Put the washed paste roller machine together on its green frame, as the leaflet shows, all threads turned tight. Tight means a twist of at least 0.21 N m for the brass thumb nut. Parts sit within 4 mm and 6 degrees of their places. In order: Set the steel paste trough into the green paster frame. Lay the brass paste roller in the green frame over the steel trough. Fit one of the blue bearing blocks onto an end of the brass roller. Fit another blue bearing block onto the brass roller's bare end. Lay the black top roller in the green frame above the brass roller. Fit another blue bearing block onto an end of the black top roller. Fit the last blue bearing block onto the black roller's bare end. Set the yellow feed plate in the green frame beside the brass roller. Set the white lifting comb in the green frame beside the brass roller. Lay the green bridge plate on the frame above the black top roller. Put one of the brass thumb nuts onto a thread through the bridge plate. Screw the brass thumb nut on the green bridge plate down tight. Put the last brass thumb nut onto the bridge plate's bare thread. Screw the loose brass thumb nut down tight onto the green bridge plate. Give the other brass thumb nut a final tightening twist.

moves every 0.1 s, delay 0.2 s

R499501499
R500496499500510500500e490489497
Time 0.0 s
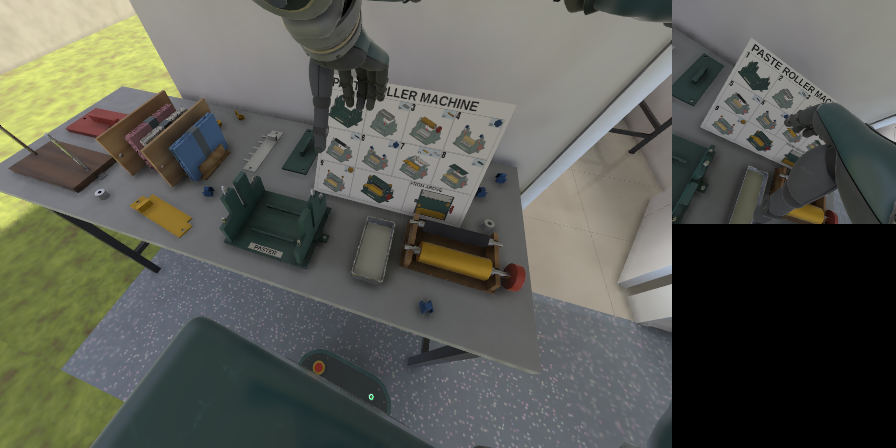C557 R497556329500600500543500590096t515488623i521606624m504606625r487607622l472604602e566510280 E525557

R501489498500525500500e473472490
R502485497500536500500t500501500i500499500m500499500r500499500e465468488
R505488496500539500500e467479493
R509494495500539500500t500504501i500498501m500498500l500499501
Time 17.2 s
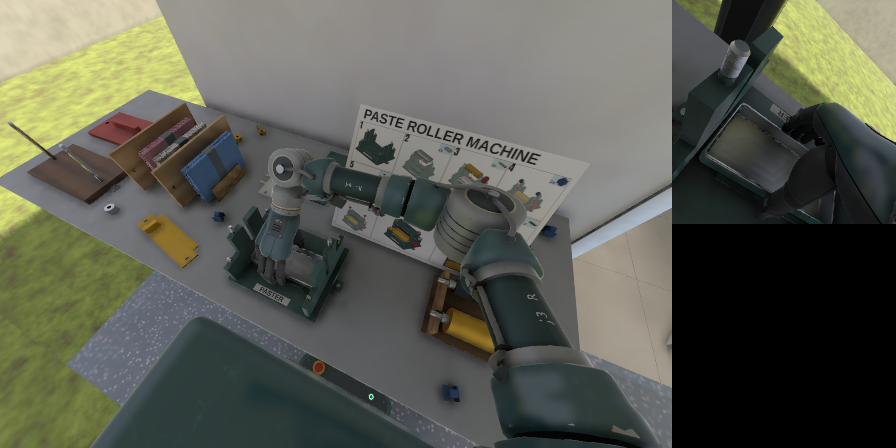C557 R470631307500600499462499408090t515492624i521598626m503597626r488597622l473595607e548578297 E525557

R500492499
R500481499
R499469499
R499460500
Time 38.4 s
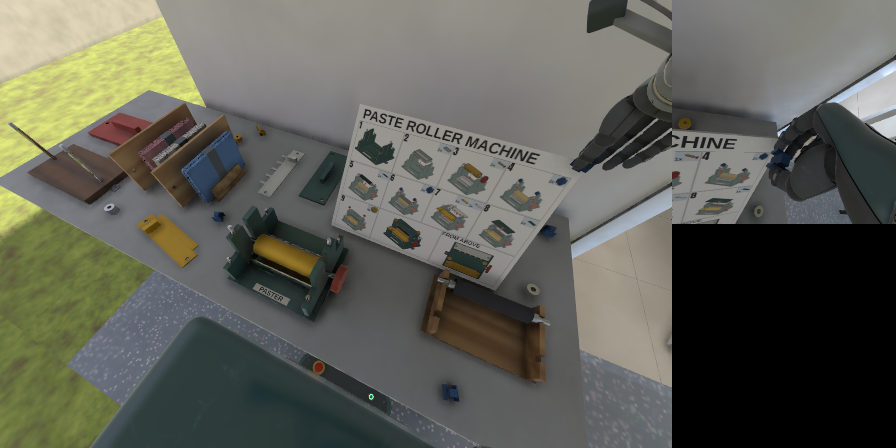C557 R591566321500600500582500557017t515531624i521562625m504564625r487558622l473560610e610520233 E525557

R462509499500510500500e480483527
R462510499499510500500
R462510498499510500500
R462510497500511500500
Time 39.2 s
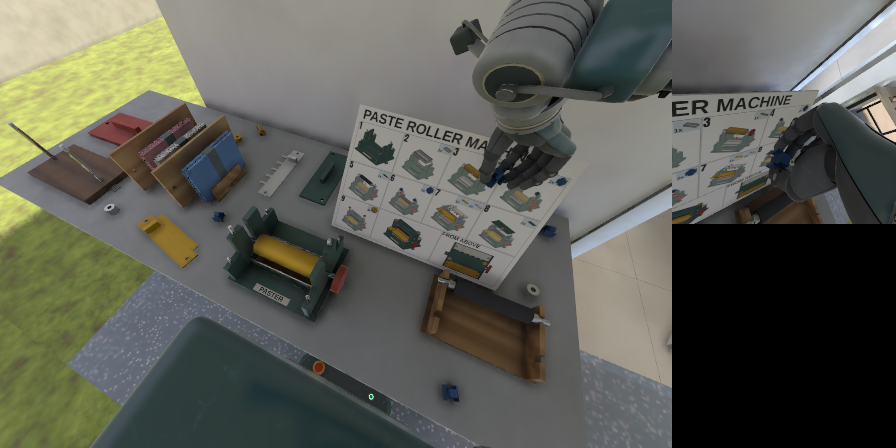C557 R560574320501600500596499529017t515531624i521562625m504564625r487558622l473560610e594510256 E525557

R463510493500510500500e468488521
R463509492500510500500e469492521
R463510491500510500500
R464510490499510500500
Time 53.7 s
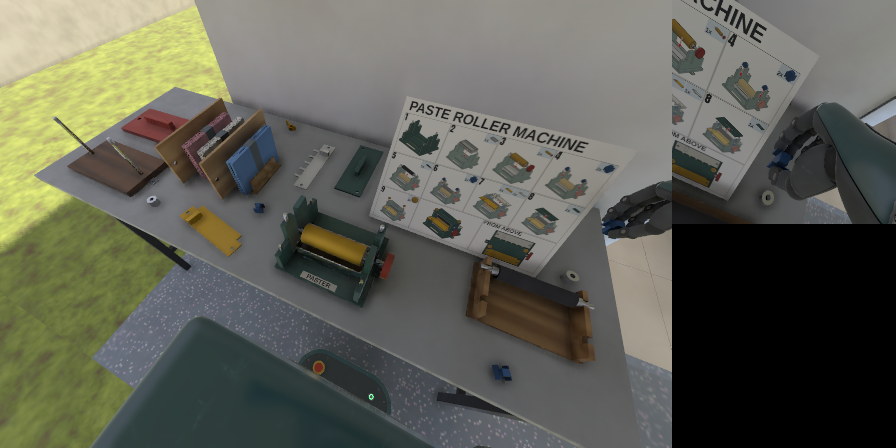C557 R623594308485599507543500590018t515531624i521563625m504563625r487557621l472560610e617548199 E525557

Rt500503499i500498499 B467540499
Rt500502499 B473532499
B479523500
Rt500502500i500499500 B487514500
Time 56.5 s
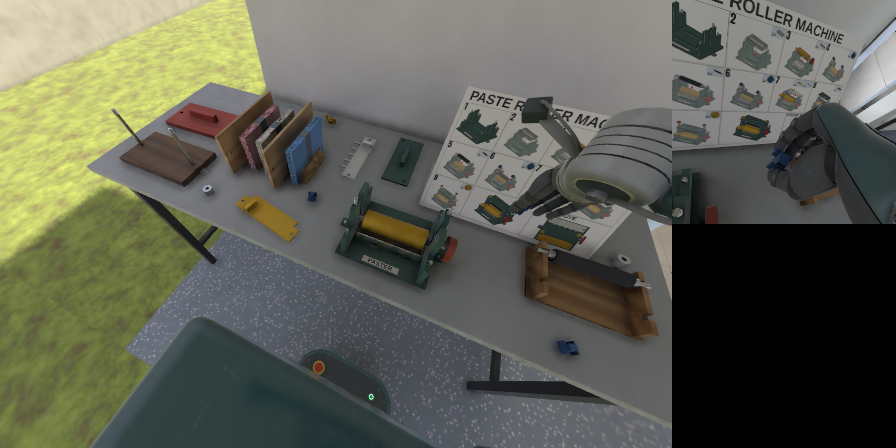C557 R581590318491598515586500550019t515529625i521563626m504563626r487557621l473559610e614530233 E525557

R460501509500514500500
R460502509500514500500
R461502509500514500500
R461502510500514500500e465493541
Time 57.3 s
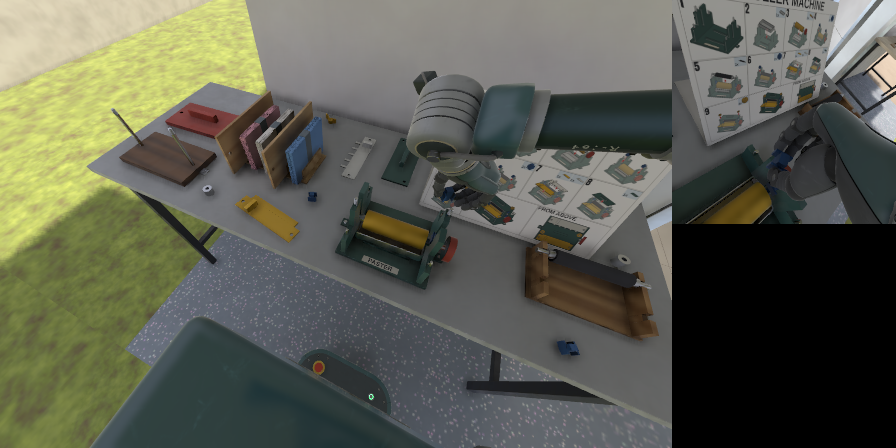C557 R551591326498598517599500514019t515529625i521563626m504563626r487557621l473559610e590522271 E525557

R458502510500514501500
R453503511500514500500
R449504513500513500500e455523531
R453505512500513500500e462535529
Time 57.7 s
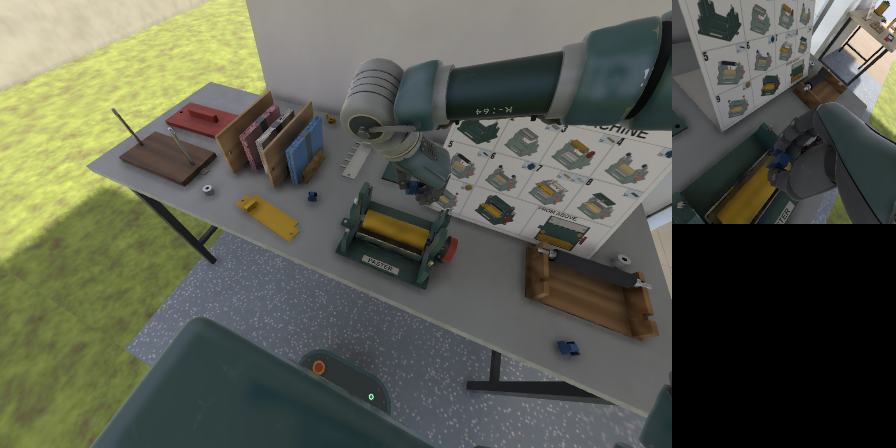C557 R533592331502598517600500490019t515529625i521563626m504563626r487557621l473559610e572520283 E525557

R463506509500514500500e469532521
R475507505500514500500
R485508503501513500500
R494506501501508500500
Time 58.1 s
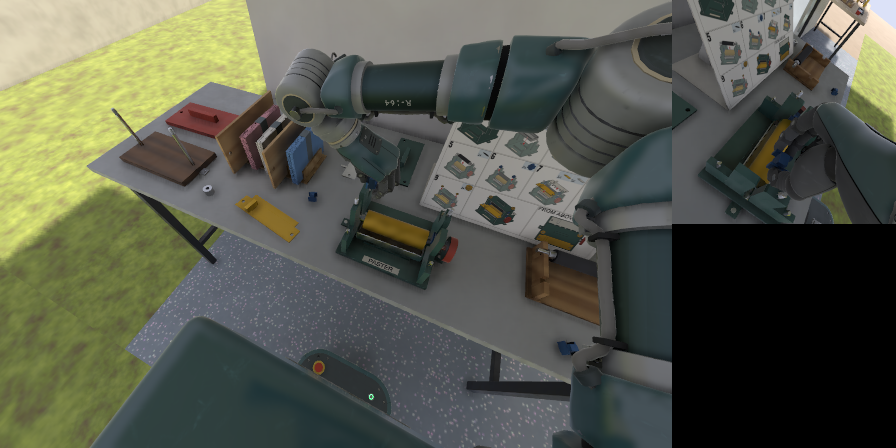C557 R514593336505599516595500470019t515529625i521563626m504563626r487557621l473559610e555531294 E525557

hold
hold
hold
hold
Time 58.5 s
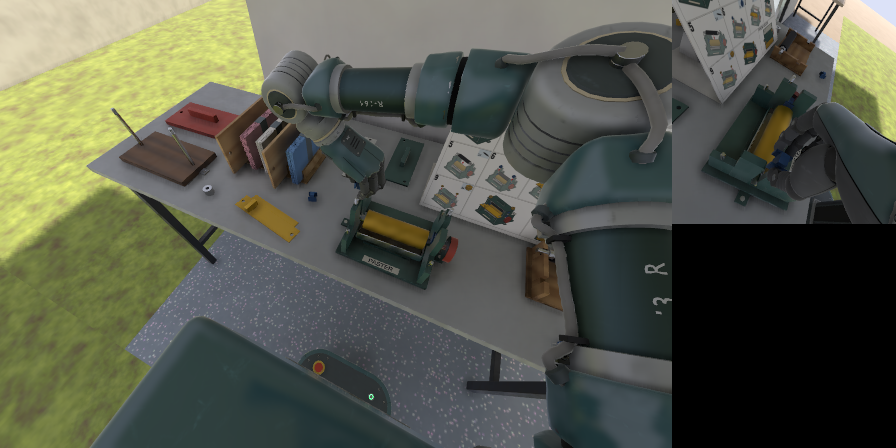C557 R510595337508598516591500458019t515529625i521563626m504563626r487557621l473559610e549534296 E525557

hold
R501501499
hold
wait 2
R500508498500499500500
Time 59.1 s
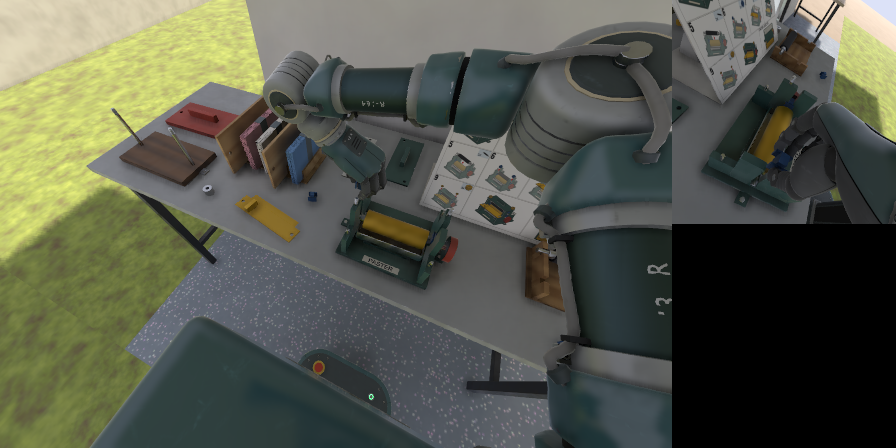C557 R511595337507598516591500459019t515529625i521563626m504563626r487557621l473559610e550534296 E525557

R500516498499498500500e502513503
R500519498e503519504
R499519499
R499522499
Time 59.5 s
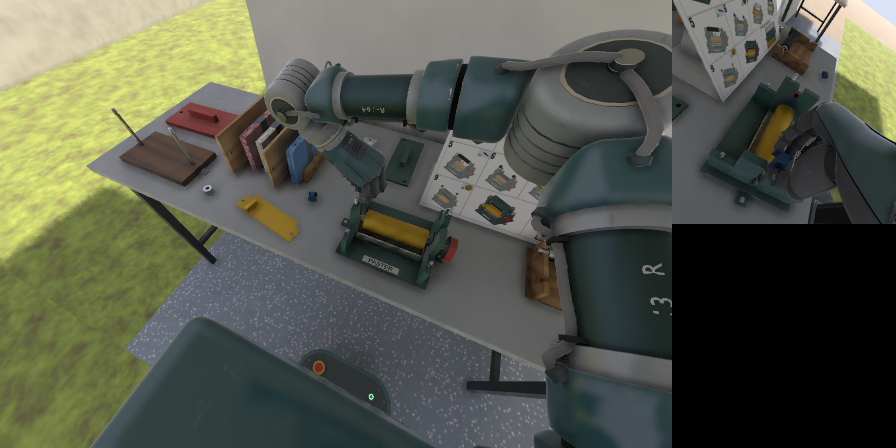C557 R511599336507599516592500460019t515529625i521563626m504563626r487557621l473559610e550536297 E525557

R499526499e501520503
R500527499e503526503
R500526499e500524503
R499521499e499519502
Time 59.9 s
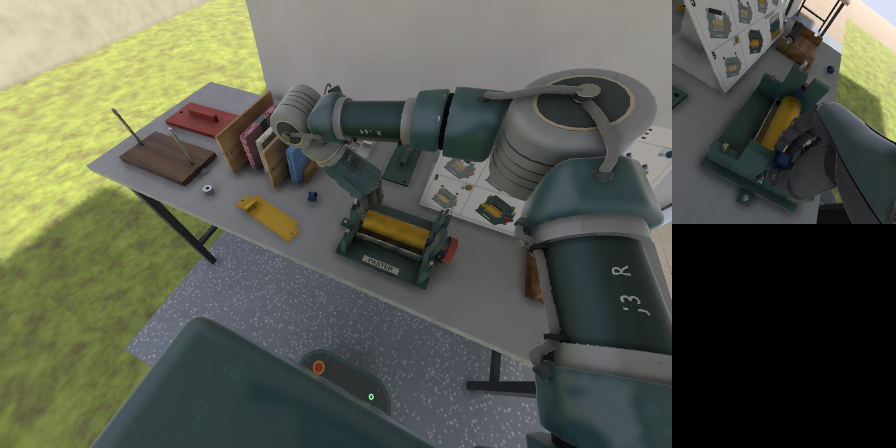C557 R511608336507599515592499461019t515529625i521563626m504563626r487558622l473559610e551544298 E525557

R498515499t500501500i500499500e500515501
R498508499i500499500m500499500
Rt500499500i500501500m500501500r500501500l500501500
Ri500502500m500502500l500502500
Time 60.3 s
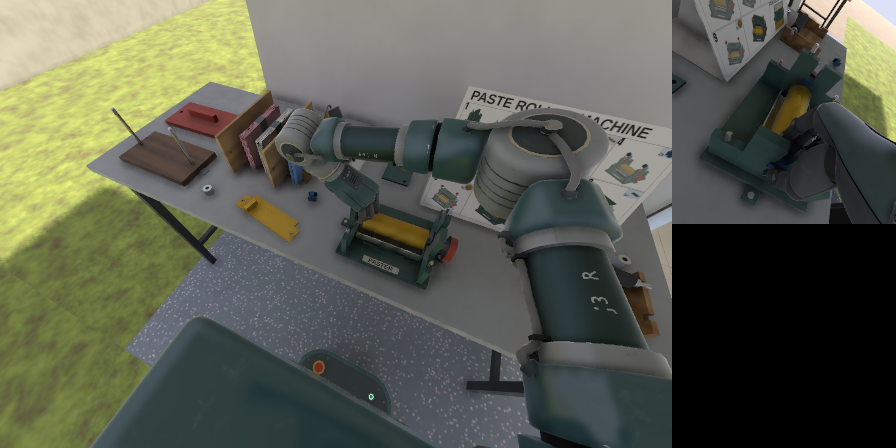C557 R511617336507599515592499460019t515529625i521563626m504563626r487558622l473559610e551553299 E525557

R499500500t500498500i500502500m500503500r500502500l500503500
Rt500497500i500503500m500503500r500503500l500503500
Rt500496500i500504500m500505500r500504500l500504500
Rm500505500
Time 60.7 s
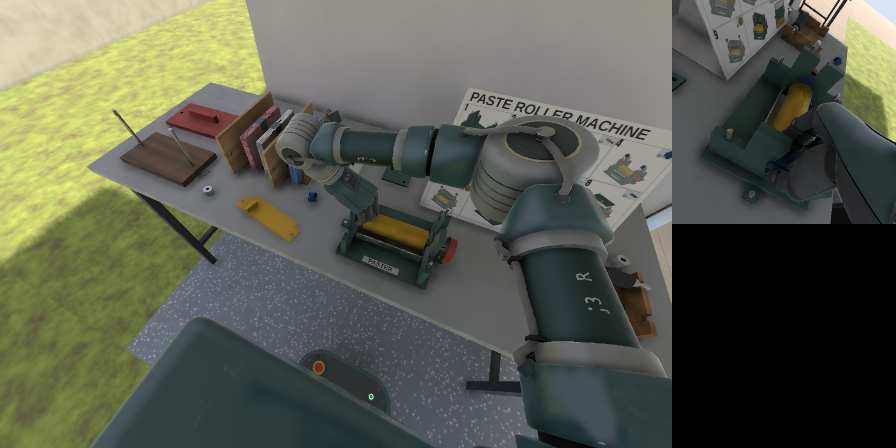C557 R510618336507599515592500461022t515528625i521565626m504564626r487560622l473561610e551554299 E525557

hold
Rm500504501
hold
hold
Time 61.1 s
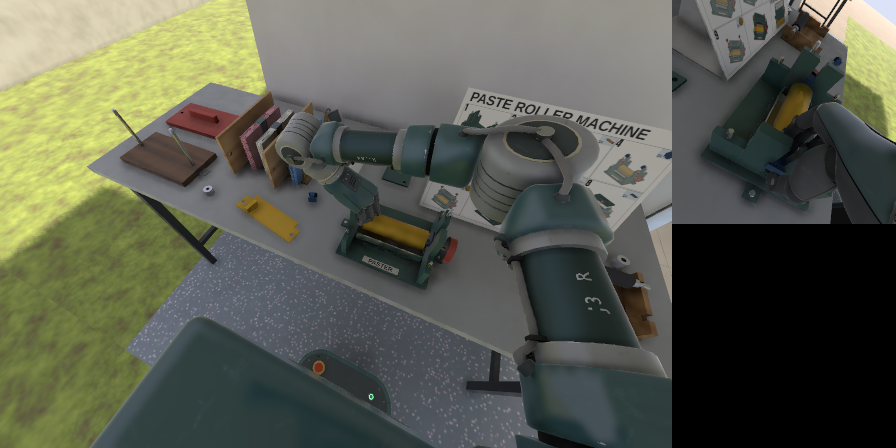C557 R510617336507599515592500460030t515524625i521569626m504568625r487564622l473565610e551554299 E525557

R500495499t500499500i500502500m500506501r500507500l500506500
R500487499l500508500
R500473499i500501500m500502500e500475498
R500462499m500498500e499463496
R499455499e497458494
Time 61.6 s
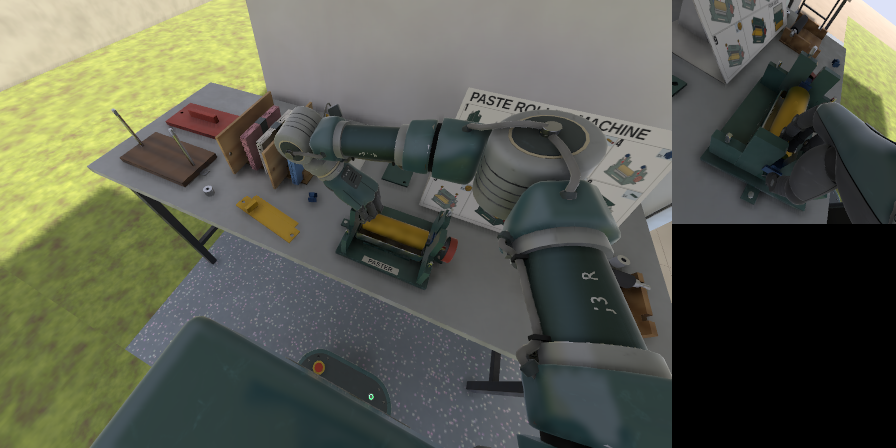C557 R510614336507599515592500460034t515523625i521570626m504573626r487570622l473571610e551552299 E525557

R500457500m500498500e497460492
R500473500
R500491499t500501500
R499500499
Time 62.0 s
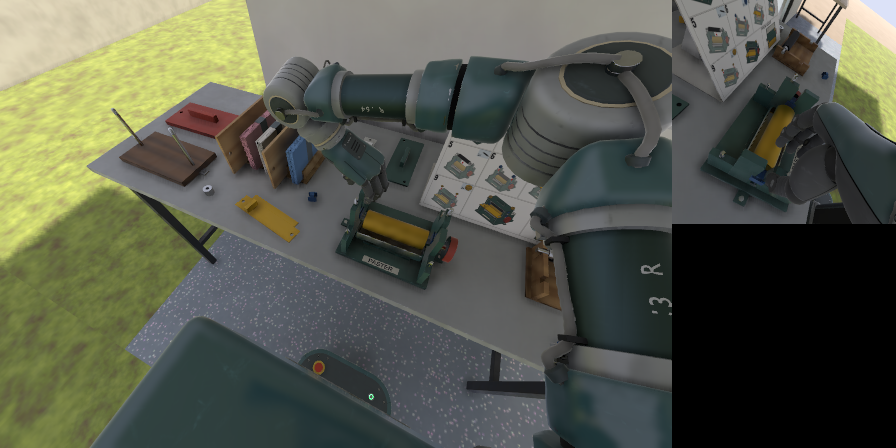C557 R510595337507599516592500460033t515523625i521570626m504571626r487571622l473573610e550536297 E525557

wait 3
Rt500499500i500501500
Rt500491501i500510501m500505500r501495497l500499499
Rt500479501i501519501m501517501r502478485l503486495
Rt500472500i502529499m502528501r502472468l506471481
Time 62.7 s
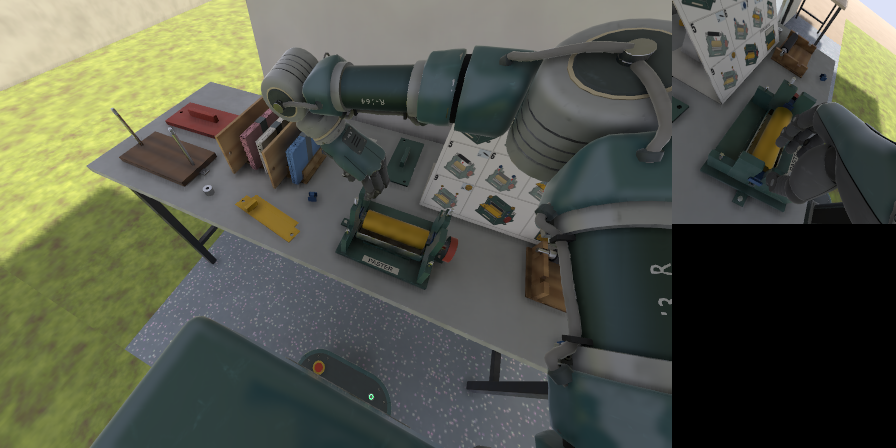C557 R510594336507599515592500460032t515524625i521571626m504571626r487571622l473573610e550534296 E525557

Rt500474497i502525497m502528499r502478455l505470463
Rr501492463l501482461
Rt500493498m501508498r501499483l501496473
hold
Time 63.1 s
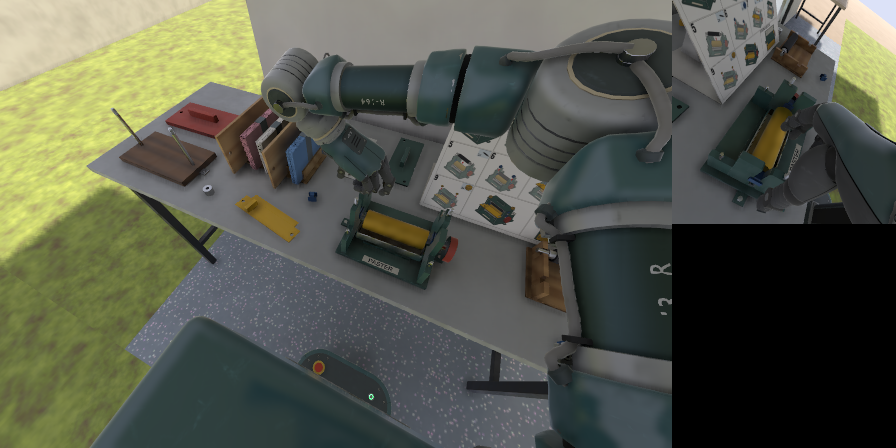C557 R510594336507599515592500460090t515495625i523601626m506598627r489540587l477542588e550534296 E525557

Rm500501500r500500498l501501497
Rr500501497l501501498
R501496499500497500500t500502500i500497501m500498500
R504487498500492500500t500506502i500494502m500496501r500500498l500500498
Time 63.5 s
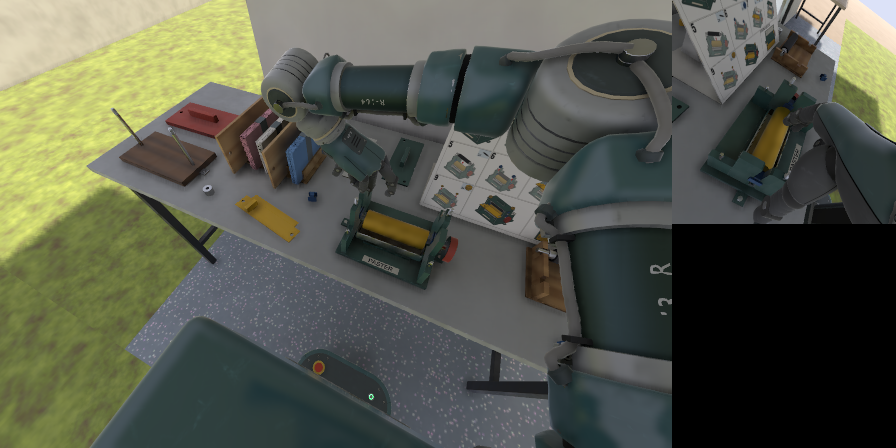C557 R510594336507599515592500460096t515488623i524606624m506606625r490539569l479538561e550534296 E525557

R510482497499489500500t500503501i500497501m500496500r500500499l500500499
R517485495499488500500l500500501
R525491493499488501500t500501500i500499500m500501500l500500501
R532496491499488501500t500506501i500497500m500499500l501500500e533482482
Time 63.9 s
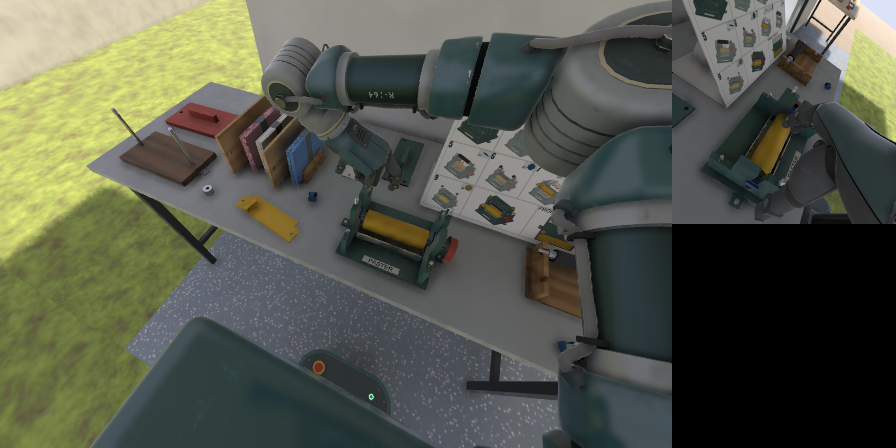C557 R512590336506599515595499469096t515492624i524601626m506603626r490540566l479539559e553530295 E525557

R539500489498488500500t500502500i500498500m500498500l501500500e532471475
R544503488498487500500t500502500m500499500l500500499e534472471
R545506487498487500500t500506501i500497501m500497500r500500498l500500499e539486472
R543508488499488500500t500501500i500498500m500496500r499500500l500500501e540497474
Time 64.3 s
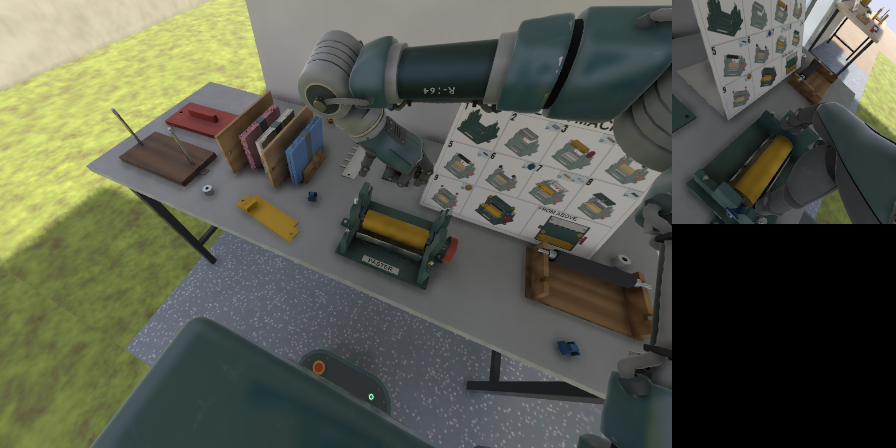C557 R525588333502599514599500487090t515496625i523599626m506601625r490540566l479539559e566522287 E525557

R540508489499488500500t500502500m500498500l500500501
R539507489499488500500t500498499i500501499m500499500r500500501
R539507489499488499500i500501500
R540507489499488499500t500504501i500498501m500497500r500500499l500500499
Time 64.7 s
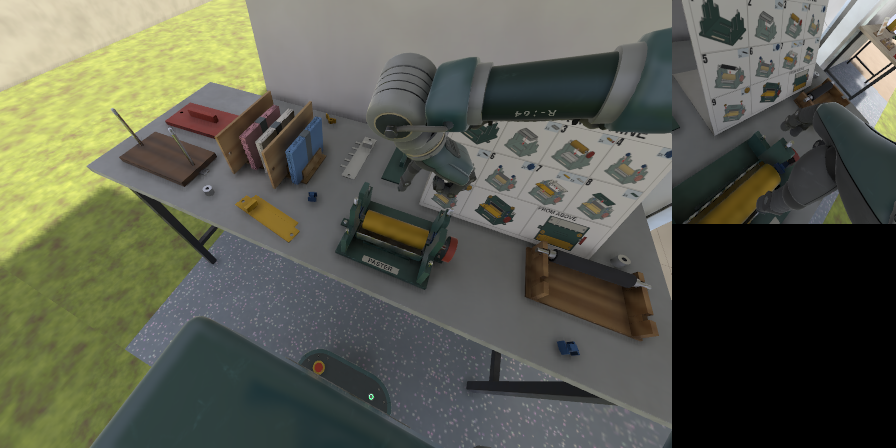C557 R544590328499599512600500506085t515498625i523597626m506598625r490540566l479539560e582519275 E525557

R539507489498488499500t500502500i500497500m500498500r500501500l501500500
R539507489498488500500t500504500i500497500m500495500
R539508489499488500500i500498499m500495500r500500501
R539507489499488499500t500503500i500497500
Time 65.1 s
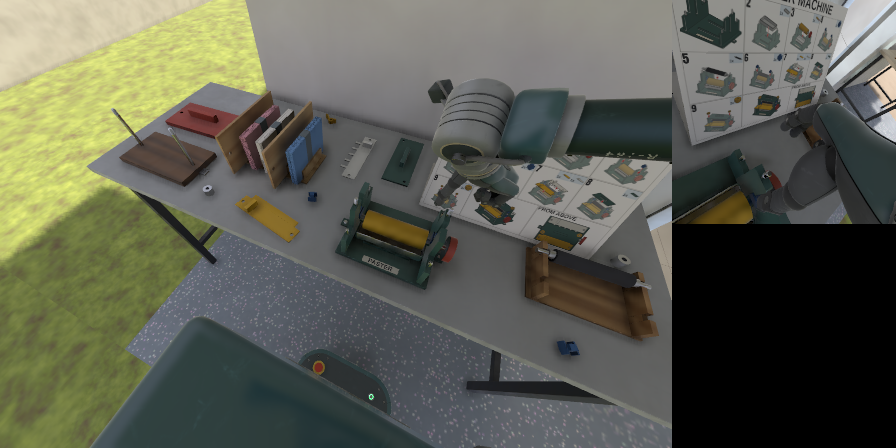C557 R561593324498600510597500523081t515500625i523596626m506596625r490540565l479539559e597522262 E525557

R539507490499488499500t500503500i500496500m500496500e522509459
R538507490499488499500t500501500i500499500m500499500
R539507489499488499500t500505500i500497500m500497500r500500498l500500499
R539507489499488499500t500503500i500496500m500497500r500500499l499500500
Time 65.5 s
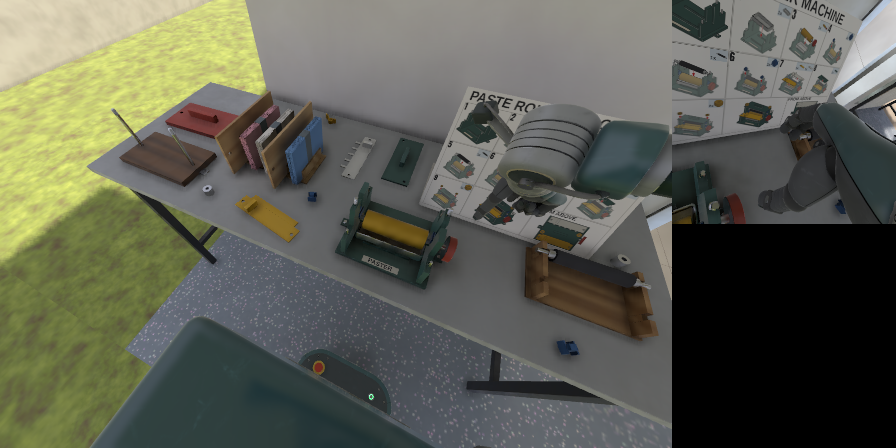C557 R578596319497600507591500540073t515503625i523592626m506591625r490540566l479539560e609526245 E525557

R539508489499488499500t500503500i500496500m500496500
R538507490499488499500t499500500i501500500m500499500r500500501
R538507490499488499500t500505500i500498500m500497500r500500499l501500499
R539507489500487499500t500503500i500496500r500500501l501500500
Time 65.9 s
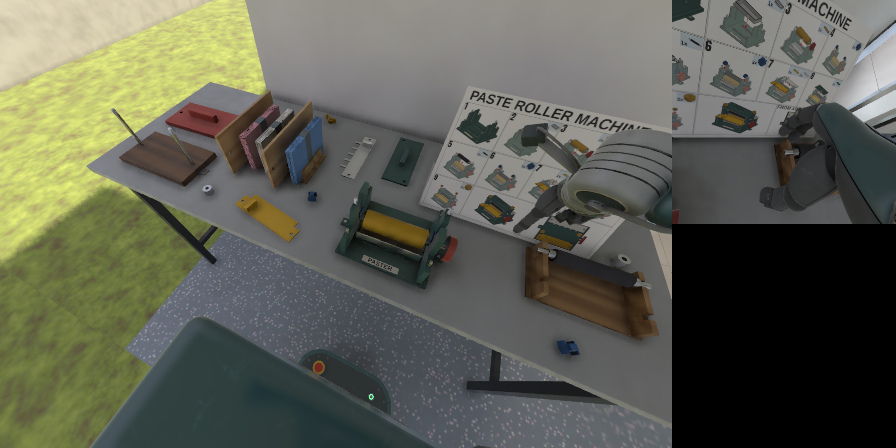C557 R593598315496600505584501554067t515506625i523588626m506588625r490540565l478539559e616533227 E525557

R540507489500487499500t500503500m500496500
R540508488499488498500i500499500m500498500r500500501
R543509488499488498500t500506500i500498500m500496500r500500498l500500499
R548510487499488498500t500503500i500497500m500498500r500501500l501500500
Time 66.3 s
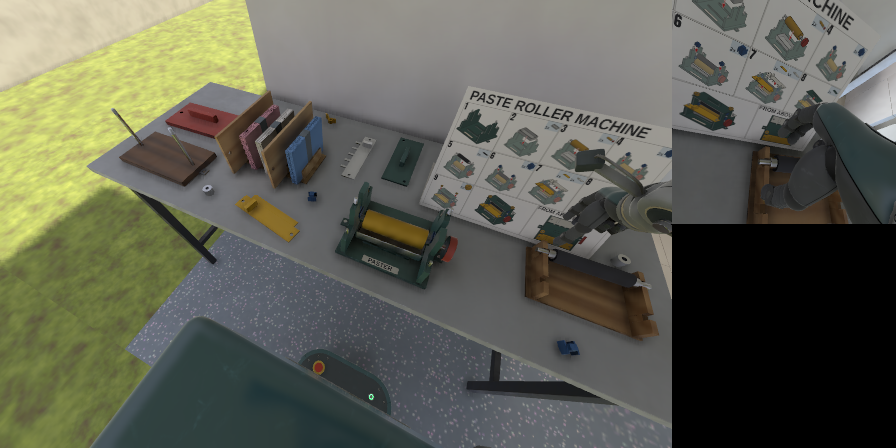C557 R612602311496600503571501570060t515510625i524584626m506584626r490540566l479539559e618541212 E525557

R547511487500488498500t500503500i500495500m500497500r500500501l500500501e499518480
R539512489500488499500t500502500i500498500m500497500r500500501l500500501e499514485
R528514492499487499500t500501500i500498500e500510493
R517514495499487498500t500502500i500498500l500500499e500505497
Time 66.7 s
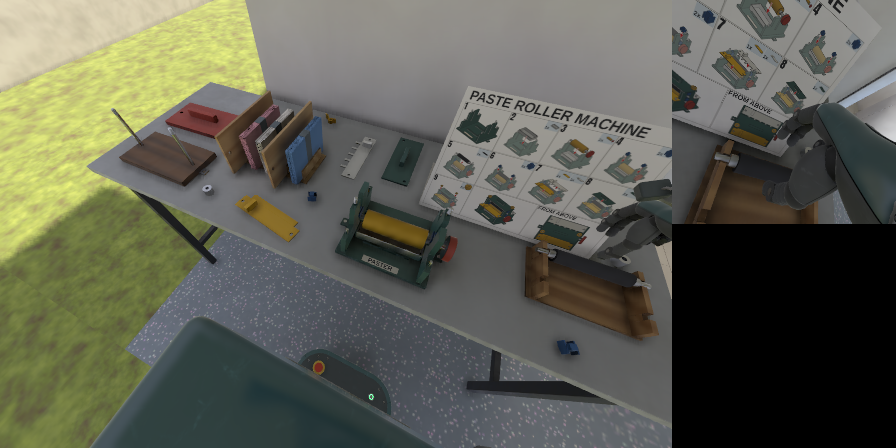C557 R631606306498600501558500582052t515514625i523581626m506581626r490540566l479539560e618547202 E525557

R508512497500490498500t500507499i500495500m500496499r500500498l500500498
Rt500500499i500499500m501500500r500500499l501500500
Rt500498500m500501500r500500501l500500501
R498501500m500502500r500500501l500500501
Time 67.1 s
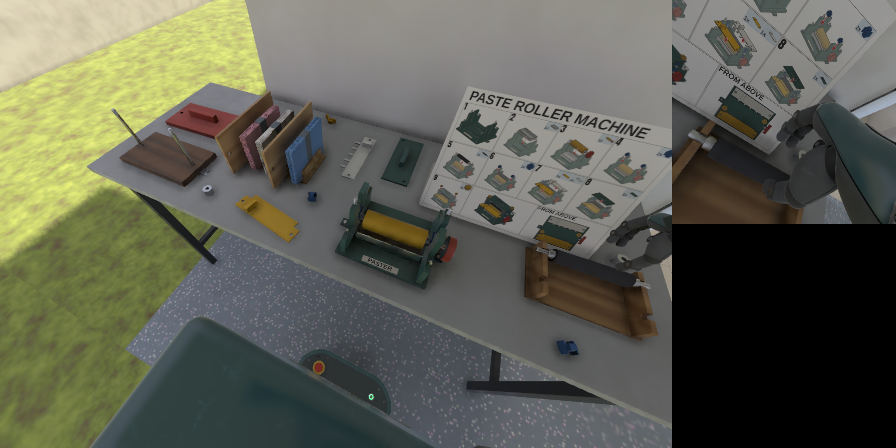C557 R640612303499600500543500590046t515517625i523578626m506577625r490540566l479539559e618550200 E525557

hold
R498509500
R497524500
R497534499499500500500
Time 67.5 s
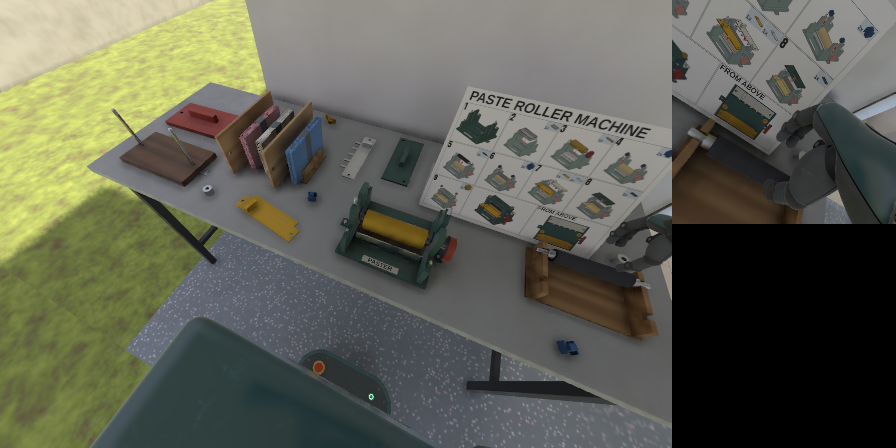C557 R641612303500600500542500591048t515515624i524578626m506578625r490540566l479539560e618551200 E525557

R498534499
R498527500
R499519499
R499510499
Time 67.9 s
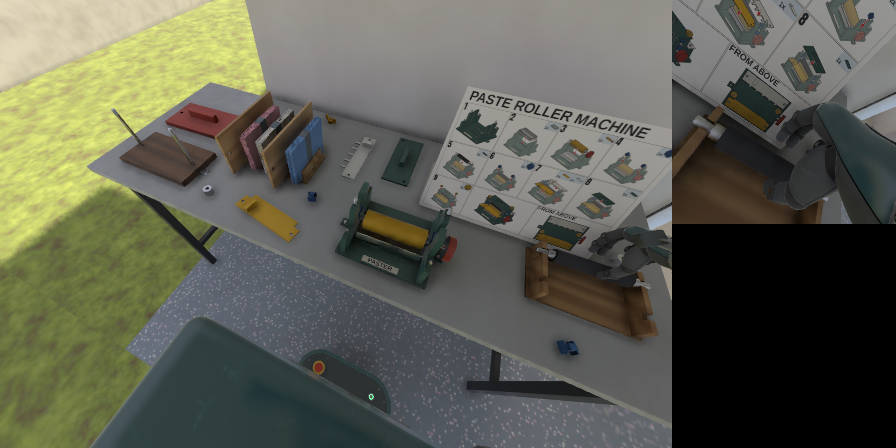C557 R640624303500600499542501591048t515515625i524578626m506578625r490540566l479539560e618552203 E525557

R498504500
R498501500
hold
Rt500506500i500495500m500495500
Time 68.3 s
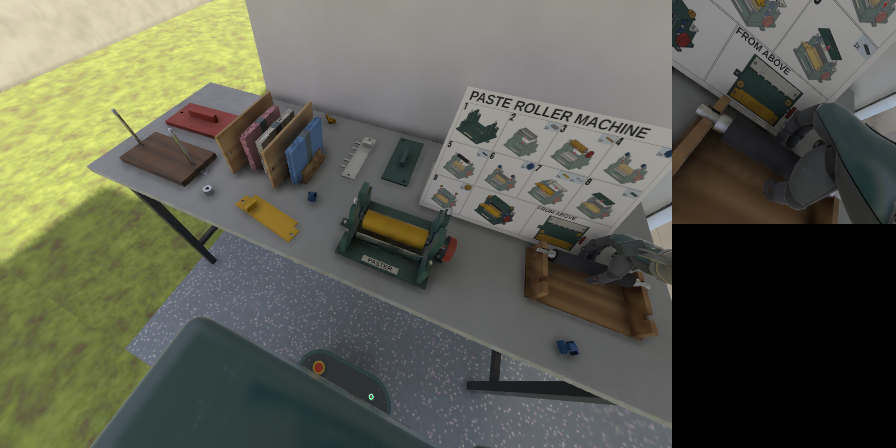C557 R640629303500600499542501591048t515515625i524578626m506578625r490540566l479539560e619553204 E525557

R499500500
Rt500505500i500495500m500495500
Rt500505500i500494500m500495500
Rt500504500i500495500m500495500
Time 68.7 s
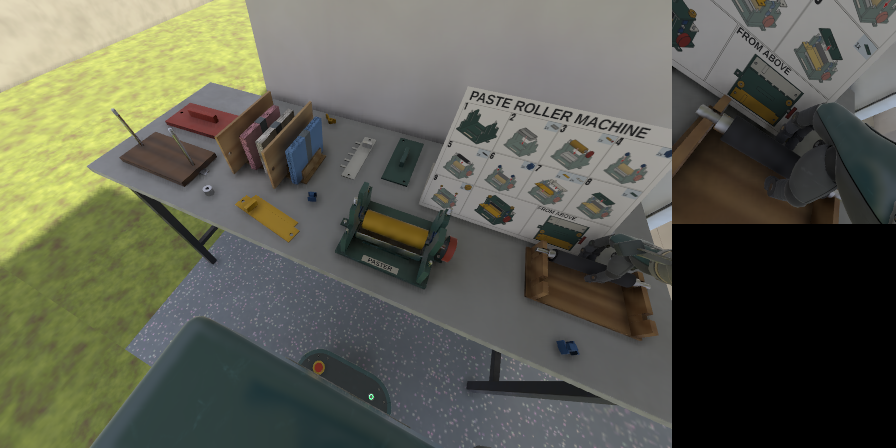C557 R640629303500600499542501591039t515520625i523574626m506574625r490540566l479539560e619553204 E525557

Rt500504500i500494500m500495500
Rt500505500i500499500m500495500
Rt500501500i500499500m501500500
Rt501509498i500495499m500497499r500500499l500500499
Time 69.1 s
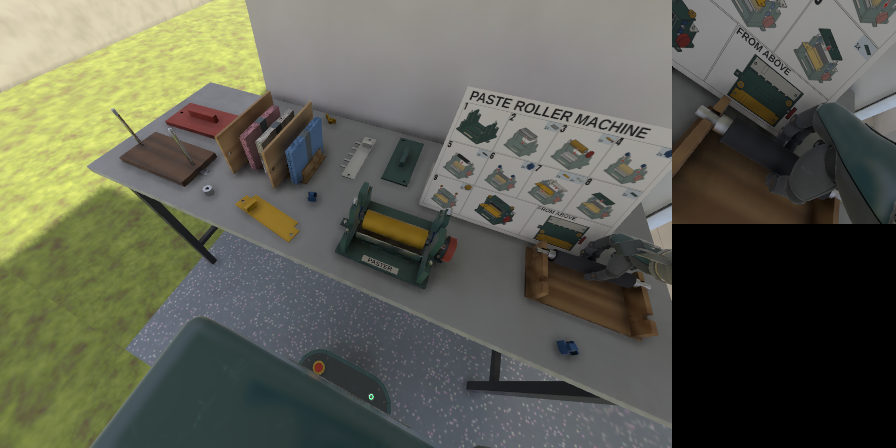C557 R640629303500600500542501591030t515524625i524568626m506568625r490540566l479539560e619553204 E525557

Rt501516495i499491497m500493497r500500497l501500497
Rt502522493i499488496m499490496
Rr500500497l501501497
R499491500m499490497r500500497
R499477500i498489497r500500497l500500498
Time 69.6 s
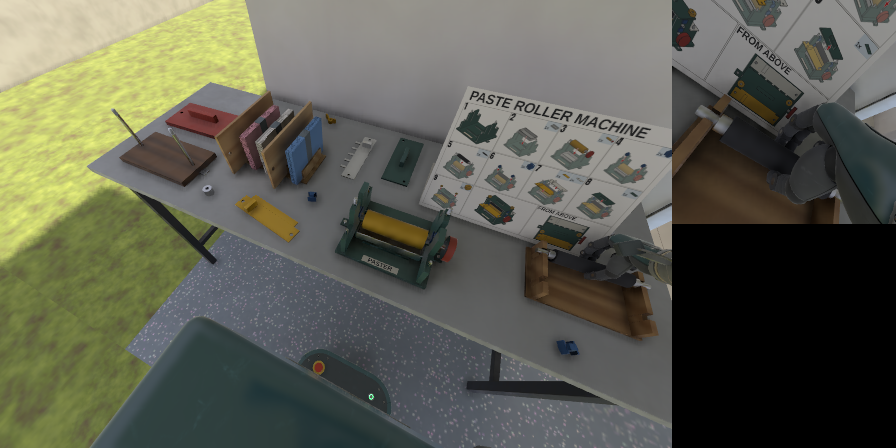C557 R640629303500600499542501591026t515526624i524567625m506567625r490540563l479539557e619553204 E525557

R499462500r500500497l500500498
R499453500e498492492
R499449501r500501497l500501498e498490493
R498448501e498490494
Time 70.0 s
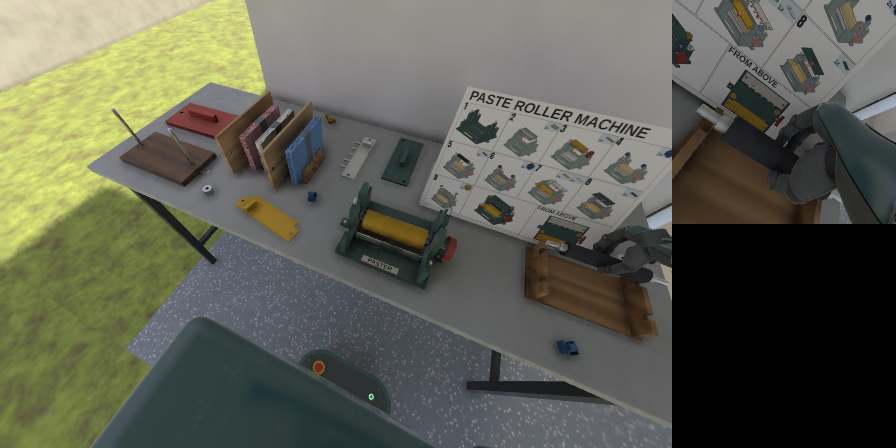C557 R640619303500600500542500591026t515526624i524567625m506567625r490540560l479540554e618552202 E525557

R499448500
R499447500r499501499l500501498
R499459500
R498479500
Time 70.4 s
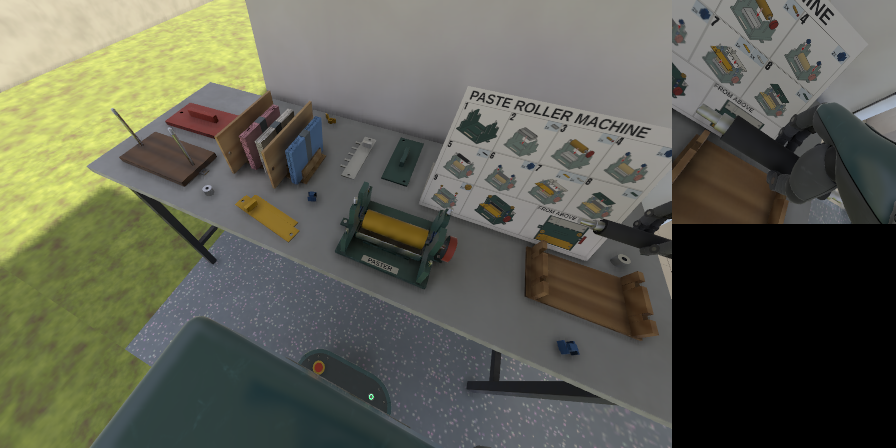C557 R640597303500600500542500591026t515526624i523567625m506567625r490541558l479541552e617548199 E525557

Rr500501499
hold
hold
hold
hold
